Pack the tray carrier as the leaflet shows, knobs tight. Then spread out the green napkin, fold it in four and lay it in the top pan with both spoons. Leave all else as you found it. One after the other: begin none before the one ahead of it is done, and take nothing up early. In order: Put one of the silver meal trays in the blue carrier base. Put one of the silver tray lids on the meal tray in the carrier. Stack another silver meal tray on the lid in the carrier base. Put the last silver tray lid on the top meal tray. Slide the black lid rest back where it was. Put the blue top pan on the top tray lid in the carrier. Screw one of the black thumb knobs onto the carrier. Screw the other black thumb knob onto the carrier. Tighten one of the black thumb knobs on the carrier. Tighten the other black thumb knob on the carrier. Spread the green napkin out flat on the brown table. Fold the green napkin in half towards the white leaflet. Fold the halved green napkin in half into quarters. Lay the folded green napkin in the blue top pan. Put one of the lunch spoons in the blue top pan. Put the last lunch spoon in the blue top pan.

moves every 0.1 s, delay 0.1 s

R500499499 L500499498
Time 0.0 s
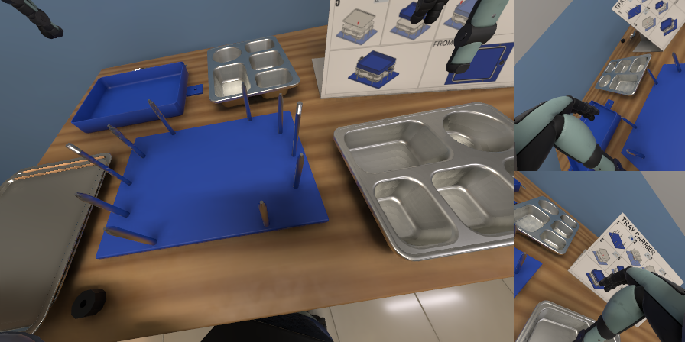C557 R544521301500600500519500598081t513490603i518589604m503590605e604497246 L439513300500600500481500402081t513510603i518411604m503410605e384496229 E513530

R500496498 L500496498
R500491497501500500500e499492497 L500491497501500500500e503489496
R500485497e499484493 L500486496e503480492
R500480496e498479492 L500481495e502473492
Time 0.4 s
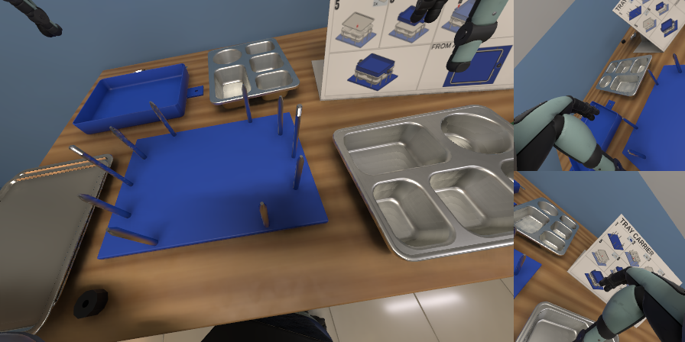C556 R544521302500600501520499598081t513490603i518589604m503590605e604496246 L439513301500600500480500402081t513510603i518411604m503410605e385496228 E513530

R501478496e497476491 L499478496e502469493
R501475498501500500500e496473490 L499475498501500500500e503466494
R500473499e495472491 L500472499e504465494
R500474499e495473492 L501474499e504466495
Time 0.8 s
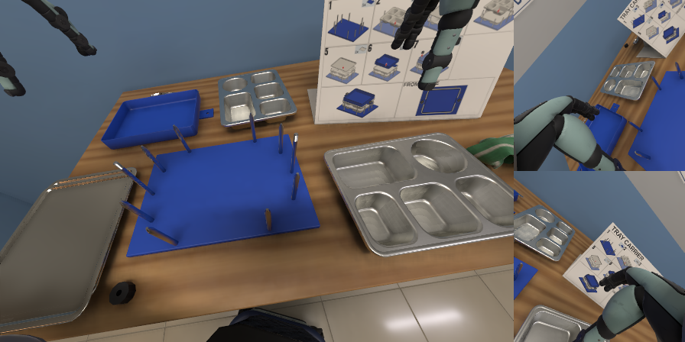C552 R546525309500600501520499598081t513490603i518589604m503590605e604499248 L441517309500600501480501402081t513510603i518411604m503410605e388496234 E513530

R501478499e496475493 L501478499e503469496
R501479499e496476493 L500479499e502470496
R500479499e496476494 L500479499e502470496
R500480499e496477494 L500479498e502470496
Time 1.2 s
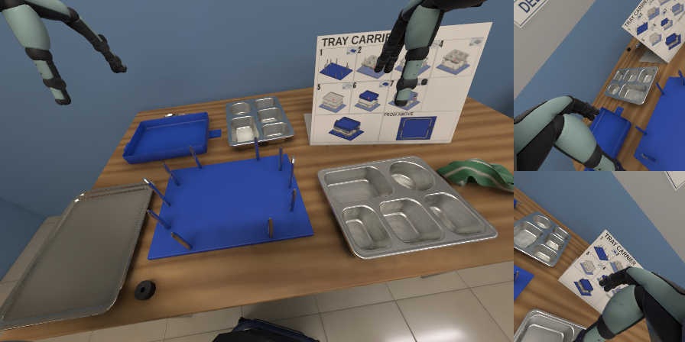C548 R548530317500600501521499598081t513490603i518589604m503590605e604501252 L443522317500600501479501402081t513510603i518411604m503410605e390496240 E513530

R501480499e496477494 L500479498e503470496
R501478499e495477494 L500478499e504470497
R501479499e495478495 L501479499e504471497
R501481500e496479496 L501481499e504472497
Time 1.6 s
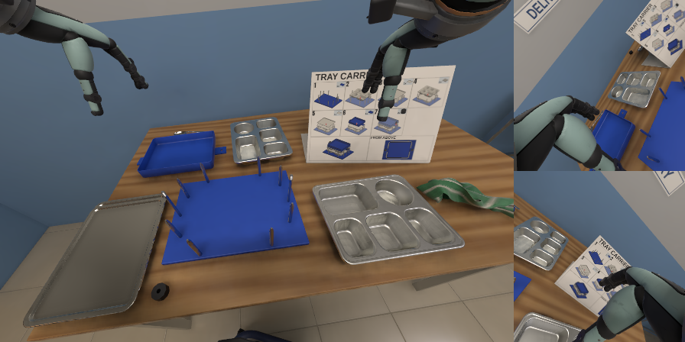C545 R550534324500600501521499598081t513490603i518589604m503590605e604504256 L445526325500600501479501402081t513510603i518411604m503410605e393496245 E513530

R501480500e495478496 L500480499e505472497
R500480499e495478495 L500480499e505472497
R500480499500500500500e495479496 L500480499e505473498
R501480499e495479496 L500479499e505473498
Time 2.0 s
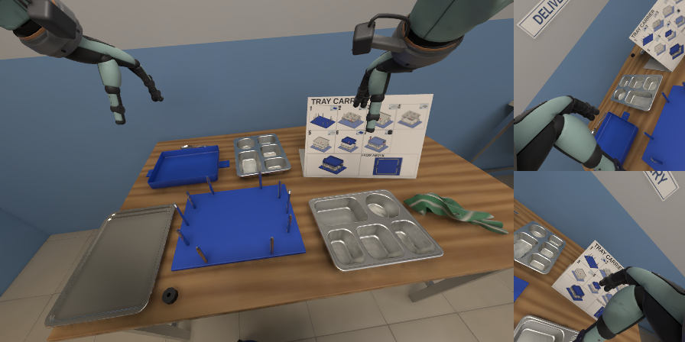C542 R552538331500600501522499598081t513490603i518589604m503590605e604506260 L447530332500600501478501402081t513510603i518411604m503410605e397496250 E513530

R501480499e495479496 L501479499e505473499
R501480500e495479496 L501480499500500500500e505473499
R501481500e495479496 L500481500e505474499
R500480500e495479497 L500479500e506474499
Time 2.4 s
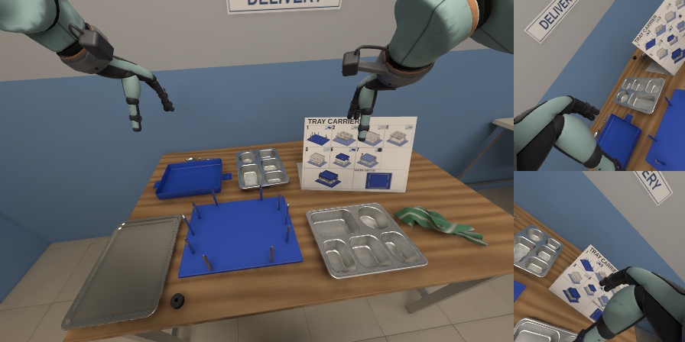C539 R553541337501600501522499598081t513490603i518589604m503590605e603507263 L449533339500600501478501402081t513510603i518411604m503410605e400496256 E513530

R501480499e495479497 L501479500e506475499
R501481499500500500500e495480497 L501481499500500500500e505476500
R501483500e495481498 L501483499e504477501
R500485500e496481498 L500485500e504477501
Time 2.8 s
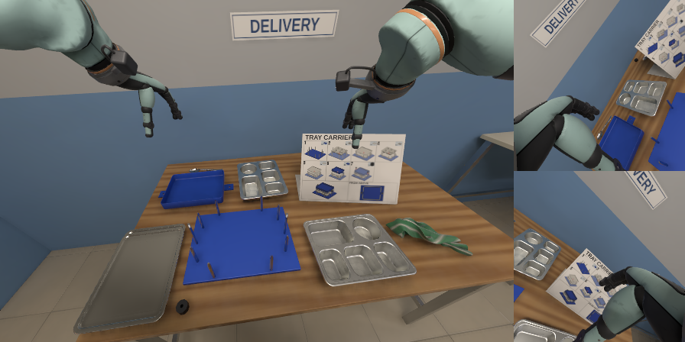C537 R555544343501600501522499598081t513490603i518589604m503590605e602509267 L450536345500600500478500403081t513510603i518411604m503410605e403496261 E513530

R501490500500500501500e497486499 L500489500e503483502
Re498493500 L501494500499500500500e502492503
R501499499499500500500 L501498500e502499503
hold
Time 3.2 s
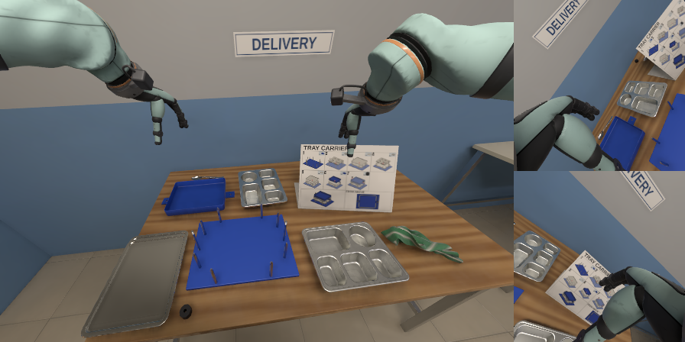C536 R556547346500600500522500597081t513490603i518589604m503590605e602510269 L451539348500600499478499403081t513510603i518411604m503410605e405496264 E513530

R500497499
hold
hold
E492507
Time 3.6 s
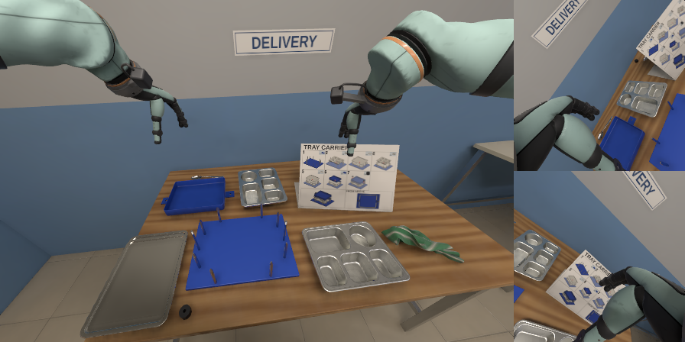C536 R556547346500600499522501597081t513490603i518589604m503590605e602509268 L451538348500600499478499403081t513510603i518411604m503410605e404496263 E513530

E473524
E453542
E446549
E459537
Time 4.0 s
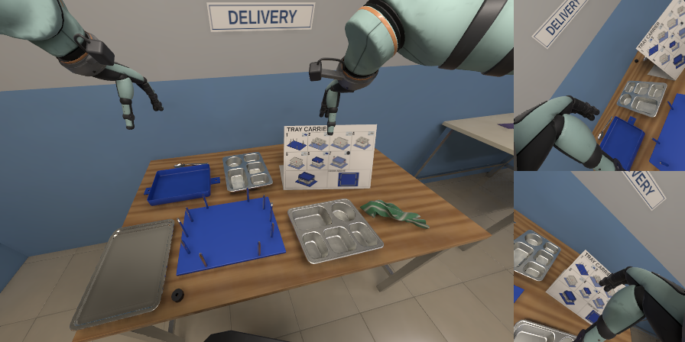C544 R537544354500600499507501600081t513490603i518589604m503590605e595507285 L433536340500600499493499400081t513510603i518411604m503410605e400494249 E505538

hold
hold
hold
hold
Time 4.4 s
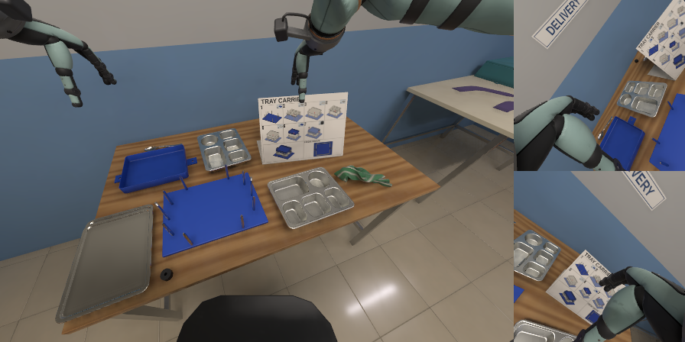C548 R527542357500600500499500600081t513490603i518589604m503590605e590505293 L425534335500600499501499400081t513510603i518411604m503410605e399492242 E500542

hold
R501498499
hold
R499499498500500502500
R496502497498500505500
R490507495495501510500
R484510493492501517500e504511505
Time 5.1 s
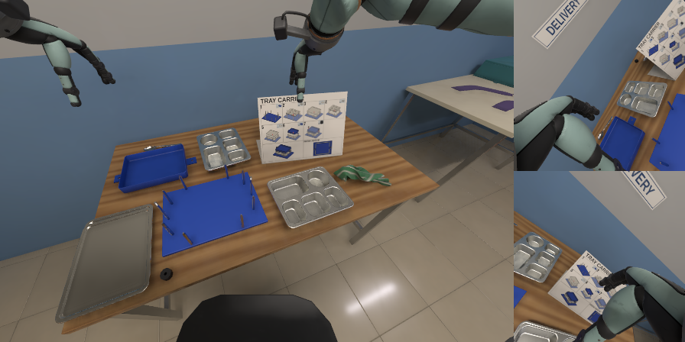C548 R525544356495600497499503600081t513490603i518589604m503590605e591507294 L425534335500600499501499400081t513510603i518411604m503410605e399492242 E500542

R479512490489502523500e507514505
R475510488486505528500e509519506
R471506486482507534500e511524507
R468499485477510540500e513527506
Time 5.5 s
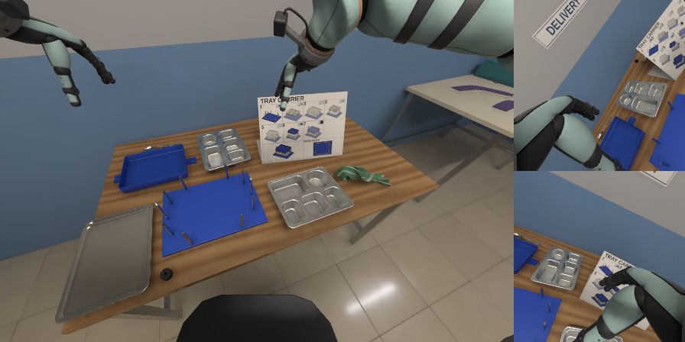C548 R513548351459589480500522598081t513490603i518589604m503590605e595515296 L425534335500600499501499400081t513510603i518411604m503410605e399492242 E500542

R464486484473513545500e510525506
R460470483469515549500e507524506
R462454485463517552500e506523505
R471444491456518555500e506522505
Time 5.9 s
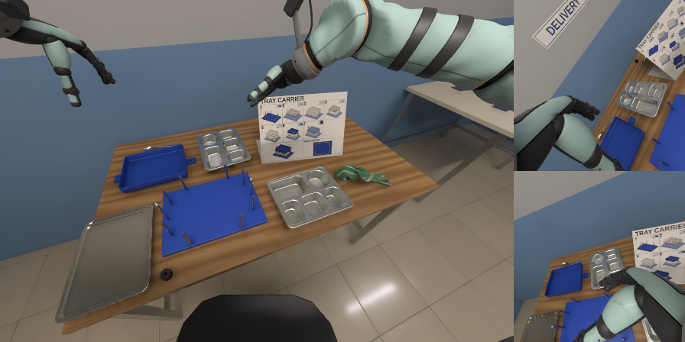C548 R495538344410529467490560580081t513490603i518589604m503590605e598525298 L425534335500600499501499400081t513510603i518411604m503410605e399492242 E500542

R485440500449518556500e505523504
R501443512442517556500e505525504
R517451524436516556500
R530468533432514555500
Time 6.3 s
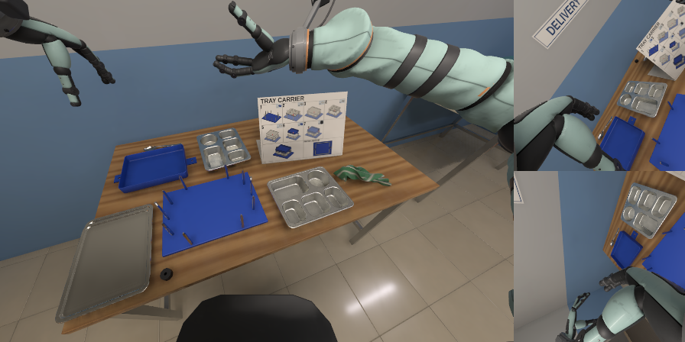C548 R491511349421440509444579526081t513490603i518589604m503590605e600533299 L425534335500600499501499400081t513510603i518411604m503410605e399492242 E500542

R538486538431513554500
R542507538431512553500
R543527533431512551500
R540543525434512548500e505524498
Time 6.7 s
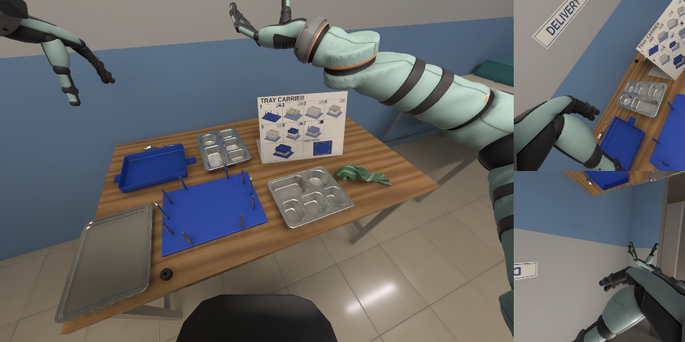C548 R509509368481454587402514486081t513490603i518589604m503590605e603544299 L425534335500600499501499400081t513510603i518411604m503410605e399492242 E500542

R534553513437513545500e503522498
R528558501441515540500
R526563492444516535500
R531579487446518529500e510526490
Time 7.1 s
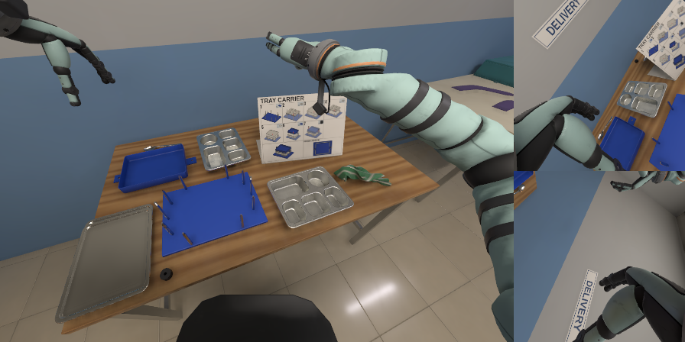C548 R524537373503542591415453524081t513490603i518589604m503590605e606554297 L425534335500600499501499400081t513510603i518411604m503410605e399492242 E500542

R541595483449521521500e516532483
R544597477454522515500e518532479
R541586472461520510500e516527479
R534570470468517507500e513521480
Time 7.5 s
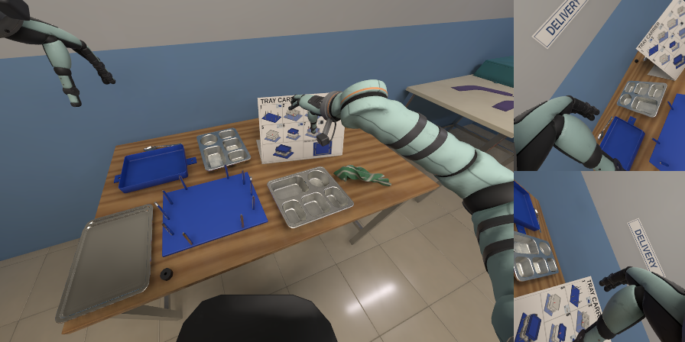C548 R541578363502592538445469578081t513490603i518589604m503590605e613567288 L425534335500600499501499400081t513510603i518411604m503410605e399492242 E500542

R526554472474515504500e510516484
R518538476481511502500e506511489
R512524483487507501500e504508492
R506510491493504501500
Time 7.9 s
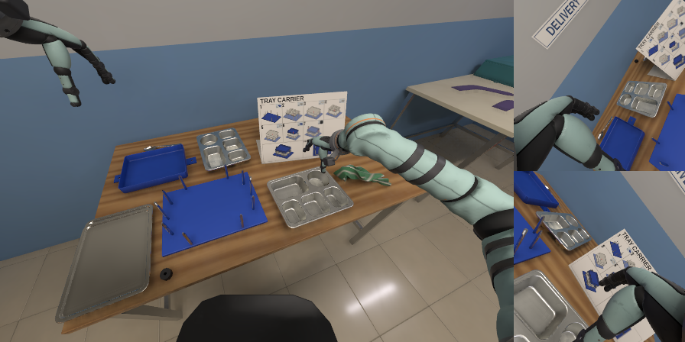C548 R551601351500600504463497593081t513490603i518589604m503590605e617573282 L425534335500600499501499400081t513510603i518411604m503410605e399492242 E500542

R502502497
hold
hold
hold
hold
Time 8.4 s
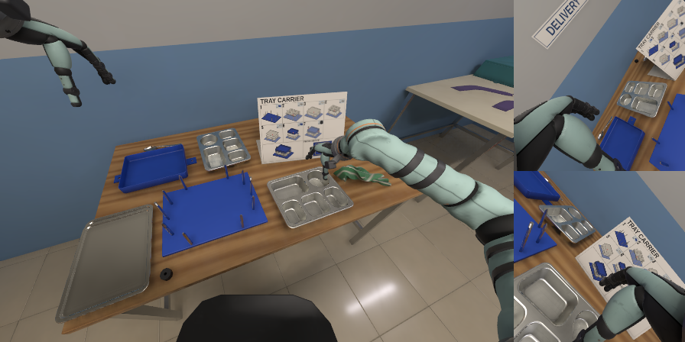C548 R552603350500600500465500594081t513490603i518589604m503590605e617573282 L425534335500600499501499400081t513510603i518411604m503410605e399492242 E500542

hold
R500497498
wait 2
R500498499
hold
R500500499t500504501i500496501m500496500
R500505499t500510501i500490501m500490500
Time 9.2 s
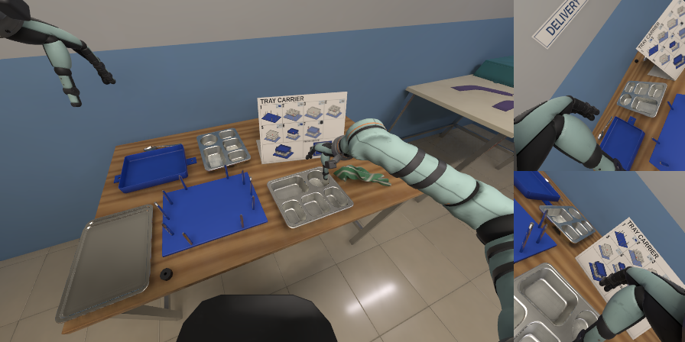C548 R552602350500600500465500594081t513490603i518589604m503590605e617573282 L425534335500600499501499400081t513510603i518411604m503410605e399492242 E500542

R500513499t500511501i500488501m500488500
R501524499t500513500i500488500m500488500
R501531499t500511500i500489500m500488500
R500534499t500502500i500499500m500499500
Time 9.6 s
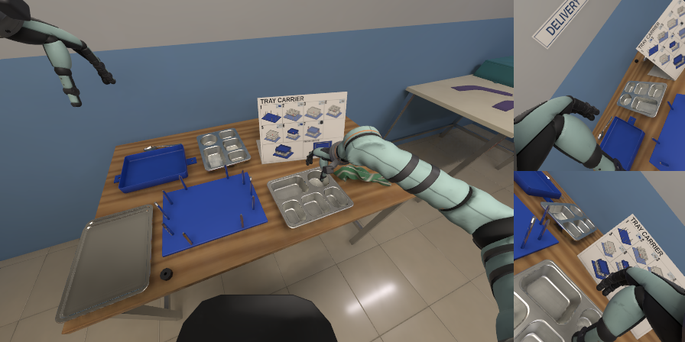C548 R552611350500600500465500594059t513504605i518574606m503576605e616578280 L425534335500600499501499400081t513510603i518411604m503410605e399492242 E500542

R500534499t500513499i500492499m500495499
R500533499t500504500i500497500m500496500
R500529498t500510500i500494500m500495500
R500520498t500499500i500500501
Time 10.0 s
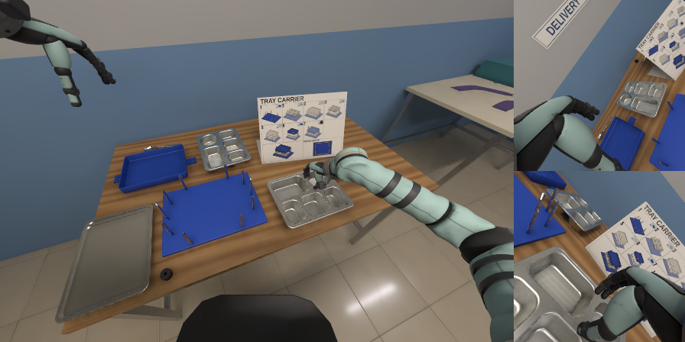C548 R552625350500600500465500594044t513512604i518568605m504570605e615585277 L425534335500600499501499400081t513510603i518411604m503410605e399492242 E500542

R500511499i500501500
R500504499i500501500
Rt500498500
R500498499
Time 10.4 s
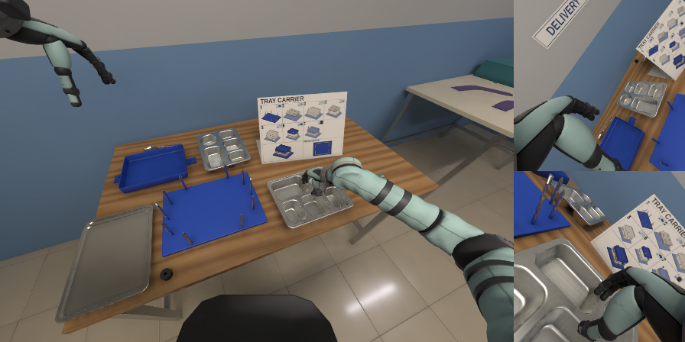C548 R552631350500600500465500594044t513511604i518568606m504568605e614588276 L425534335500600499501499400081t513510603i518411604m503410605e399492242 E500542

hold
R500500499
R500505499
R499510499500499499500
R499516499
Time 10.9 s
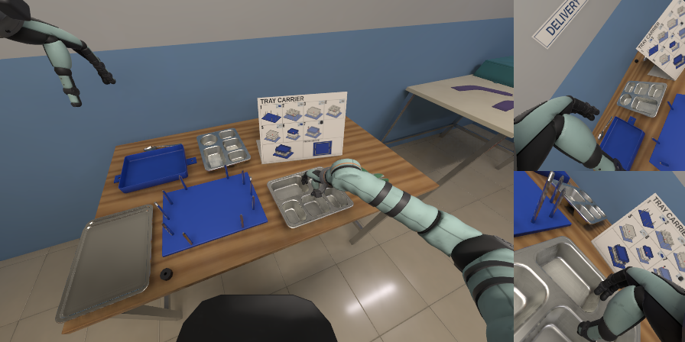C548 R552634350500600500464500593044t513511604i518568606m504568605e613589276 L425534335500600499501499400081t513510603i518411604m503410605e399492242 E500542

R500519499
R500517499
R500515499
R500512498
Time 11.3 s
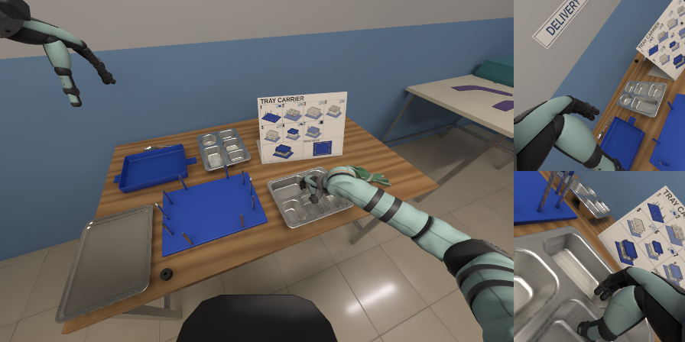C548 R552642350501600500464501593044t513511604i518568606m504568605e611593274 L425534335500600499501499400081t513510603i518411604m503410605e399492242 E500542

R500508498
R500503499
hold
hold
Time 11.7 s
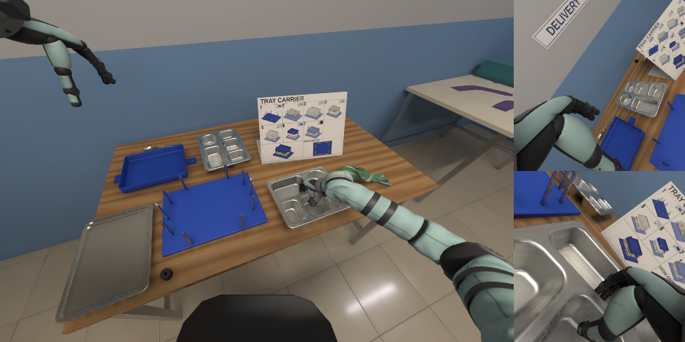C548 R552645350501600500464500593044t513511604i518568606m504568605e611594274 L425534335500600499501499400081t513510603i518411604m503410605e399492242 E500542

Rt500505500i500495500m500496500
Rm500495500
Rt500505500i500495500m500495500
Rt500504500i500494500m500495500
Rt500504500i500493500m500495500
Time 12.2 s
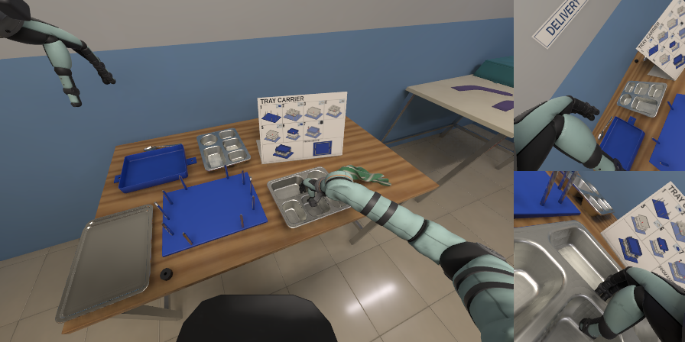C548 R552645350501600500464500593034t513516605i518562606m504563605e611594274 L425534335500600499501499400081t513510603i518411604m503410605e399492242 E500542

Rt500501500i500493500m500495500
Rt500499500i500493500m500495500
Ri500498499m500495500
Rm500495500
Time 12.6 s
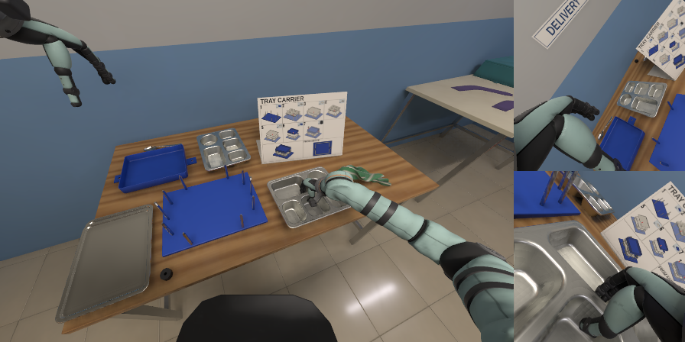C548 R552645350501600500464500593029t513515605i518556606m504556605e611594274 L425534335500600499501499400081t513510603i518411604m503410605e399492242 E500542

Rt500502500i500498499m500499500
Rt501513498i500489498m500498499
Rt502526493i499482495m500493497
Rt504536486i499476490m500488495
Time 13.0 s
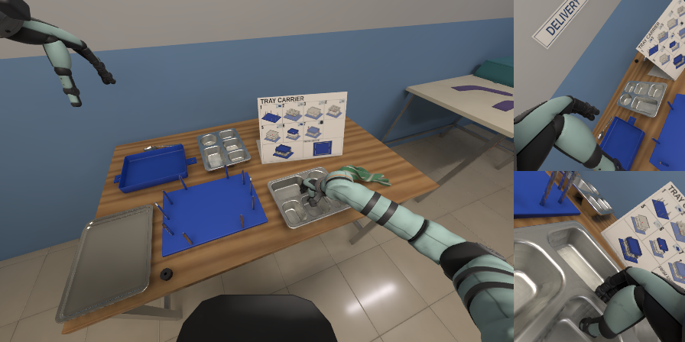C548 R552645350501600500464500593025t513517605i518554606m504555605e611594274 L425534335500600499501499400081t513510603i518411604m503410605e399492242 E500542

hold
Rt504535486i500475489m501488495
hold
Rm501488495
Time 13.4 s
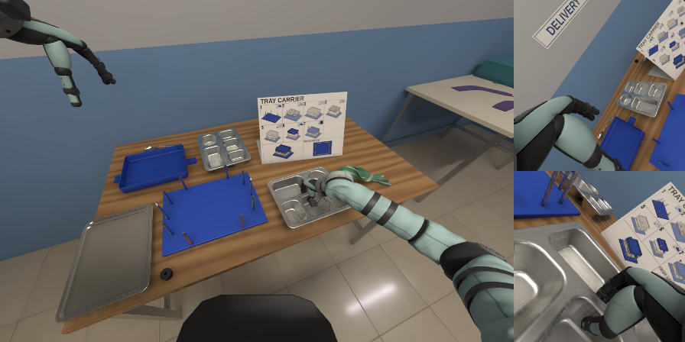C548 R552644350501600500464500593024t512518605i517554606m504555605e611594274 L425534335500600499501499400081t513510603i518411604m503410605e399492242 E500542

hold
hold
R499494499
R499488499
R500479499
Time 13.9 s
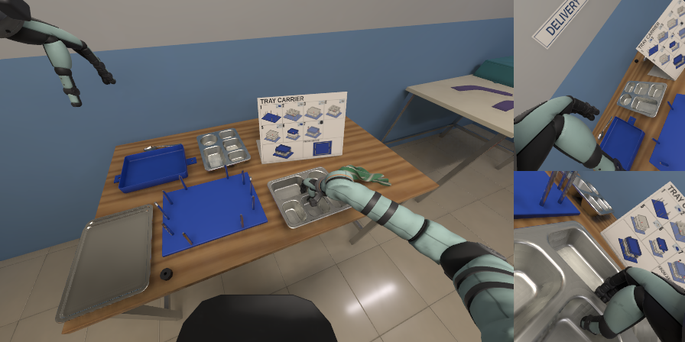C548 R552643349501600500464501593024t513518605i518554606m504555605e611593274 L425534335500600499501499400081t513510603i518411604m503410605e399492242 E500542

R500471499
R500464499
R500460499
R500456499
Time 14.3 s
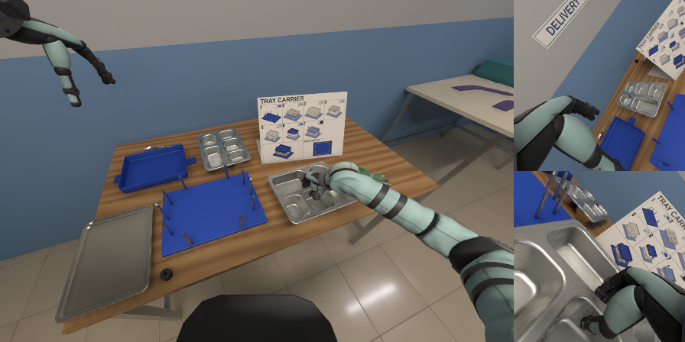C548 R552631349501600500464500593023t513518605i518554606m504554605e614587276 L425534335500600499501499400081t513510603i518411604m503410605e399492242 E500542

R499453500
R500455500
R500460499
R499470499
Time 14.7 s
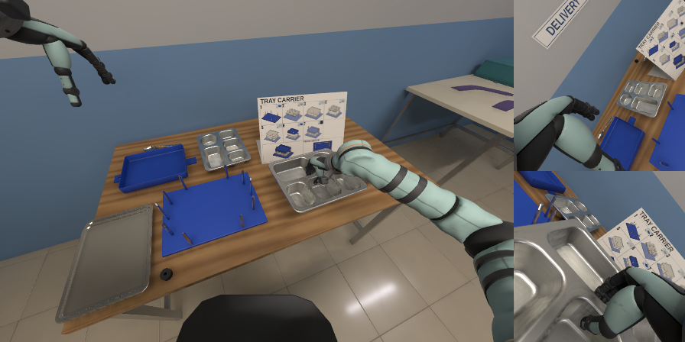C548 R552612349501600500464500593023t513518605i518554606m504554605e616577280 L425534335500600499501499400081t513510603i518411604m503410605e399492242 E500542

R500481499
R500490499
hold
hold
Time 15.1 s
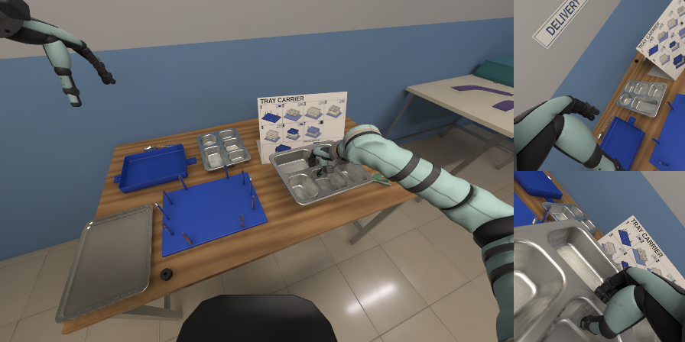C548 R552606350501600500464500593023t513518605i518554606m504554605e617575281 L425534335500600499501499400081t513510603i518411604m503410605e399492242 E500542

hold
R494498498
R486498497
R473498496
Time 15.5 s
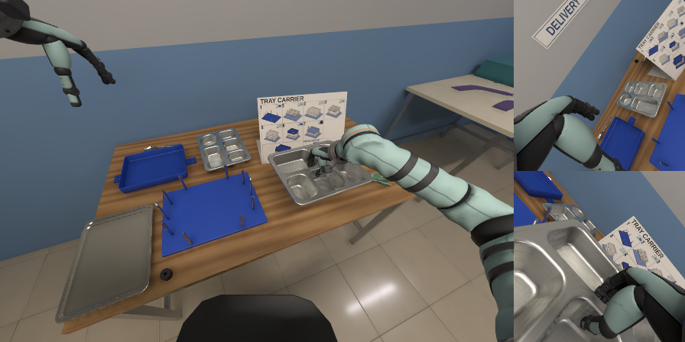C548 R549606349501600500464500593023t513518605i518554606m504554605e615575283 L425534335500600499501499400081t513510603i518411604m503410605e399492242 E500542

R461499495
R453499494501501499500
R450498493
R449498493
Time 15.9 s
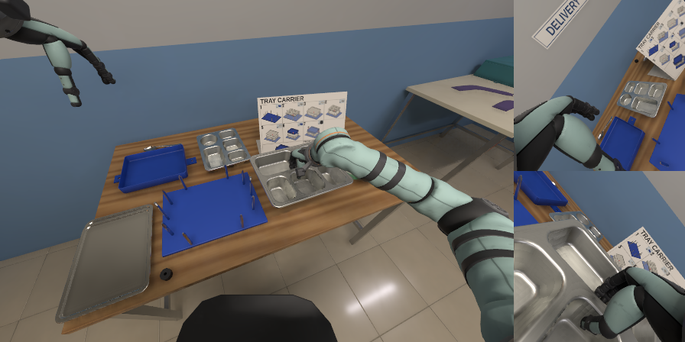C548 R530607347502600500465500594023t513518605i518554606m504554605e603578292 L425534335500600499501499400081t513510603i518411604m503410605e399492242 E500542

R448498493
R449498492500500500500
R449498493e454505516
R449499493500501500500
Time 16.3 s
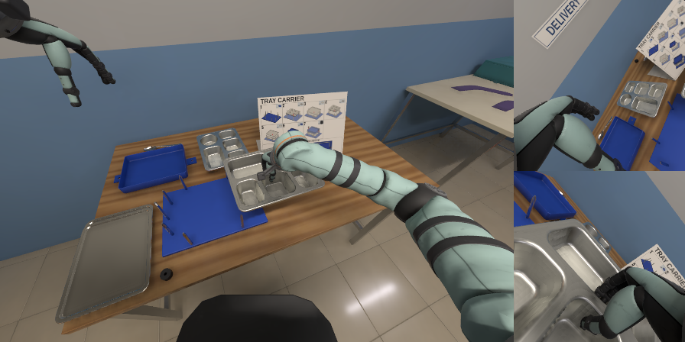C548 R507607344502600500465501594023t513518605i518554606m504554605e584579301 L425534335500600499501499400081t513510603i518411604m503410605e399492242 E500542

R450499493
R450498493501500500500
R450498493501500500500
R450499493
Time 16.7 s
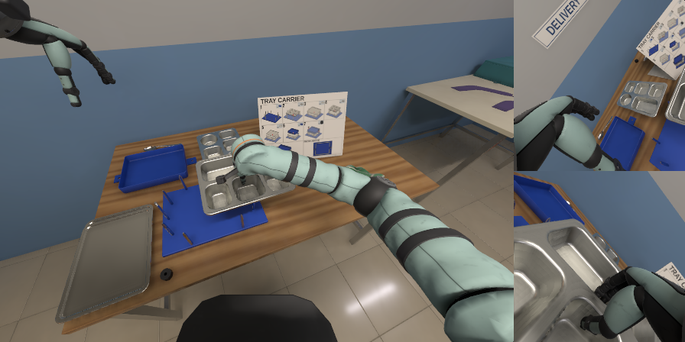C548 R487608342503600500466501594023t513518605i518554606m504554605e568579304 L425534335500600499501499400081t513510603i518411604m503410605e399492242 E500542

R450499493
R451499493501500500500
R455500494501501500500
R468507495
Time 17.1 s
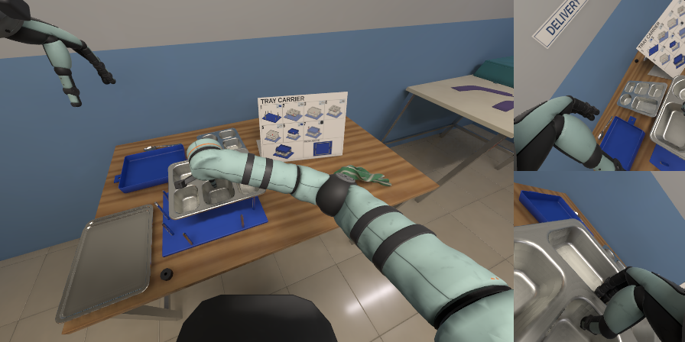C548 R462609339504600501467501594023t513518605i518554606m504554605e542575302 L425534335500600499501499400081t513510603i518411604m503410605e400492242 E500542

R482515496e483495496
R493520498e494495500
R501521500e499501500
R503520500
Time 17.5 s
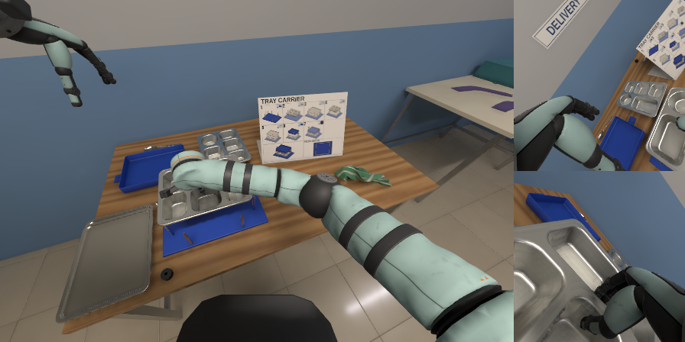C548 R457618338504600501467500594023t513518605i518554606m504554605e537575301 L425534335500600499501499400081t513510603i518411604m503410605e400492242 E500542

R502517500
R501514499
R501510499e498500500
R501505499e499496501
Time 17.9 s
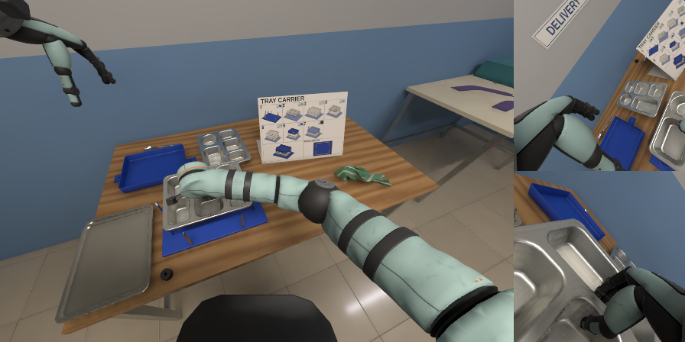C548 R457625338504600501467500594023t513518605i518554606m504554605e537577300 L425534335500600499501499400081t513510603i518411604m503410605e400492242 E500542

R502499499
hold
hold
hold
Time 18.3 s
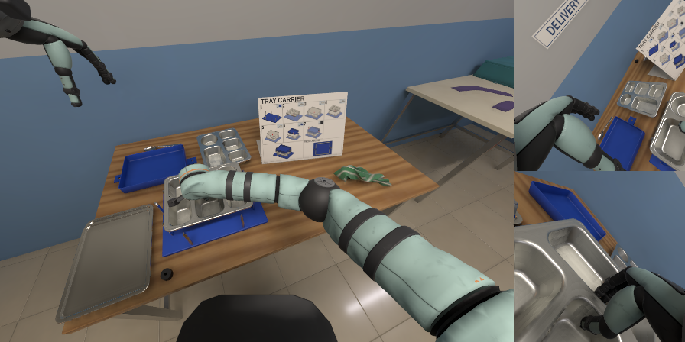C548 R457626338503600501467500594023t513518605i518554606m504554605e537576300 L425534335500600499501499400081t513510603i518411604m503410605e400492242 E500542

hold
hold
hold
R502497498
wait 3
R501501500500500499500
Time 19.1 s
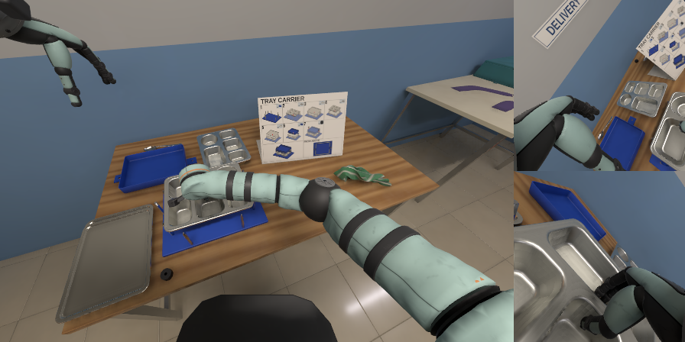C548 R457626338503600501467500594023t513518605i518554606m504554605e538577300 L425534335500600499501499400081t513510603i518411604m503410605e400492242 E500542

R501504500e497496501
R501505499499500500500e498495502
R501506499e498496501
R501507499e497497500
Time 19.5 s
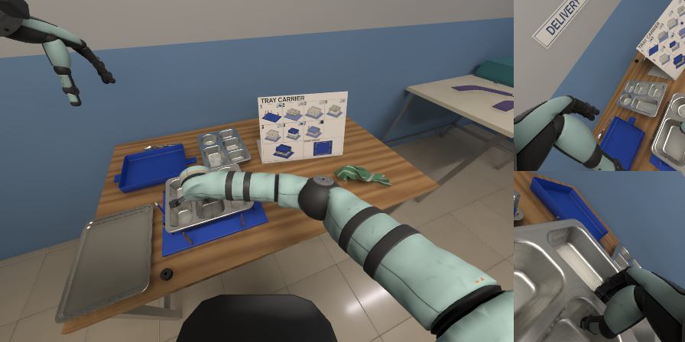C548 R457629338504600500467501594023t513518605i518554606m504554605e537575301 L425534335500600499501499400081t513510603i518411604m503410605e400492242 E500542

R501509499t505535485i499476490e497498499
R501513499e496498499
R501517499e494497498
R501516499e493497498
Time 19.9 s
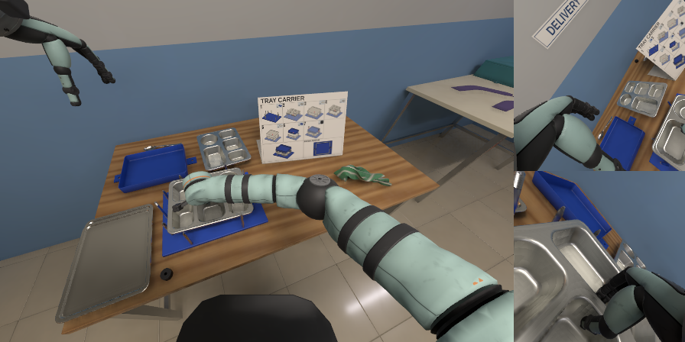C548 R457636338504600500467501594023t513518605i514554606m504554605e535574300 L425534335500600499501499400081t513510603i518411604m503410605e400492242 E500542

R502512499e495500497
R502509499e496504497
R501506499e496504497
R501502499e497502498
